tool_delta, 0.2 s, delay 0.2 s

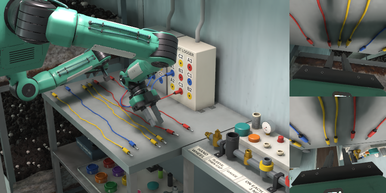R 18 868 1641, 45 70 -55, 77 1 64, 28. L -285 868 2142, -32 70 63, -89 0 -45, 25. Base. Camera 1800, -1 42 91, 100 3 0

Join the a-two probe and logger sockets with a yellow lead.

R522499542502500502500 L523500542500500500500 B500500500
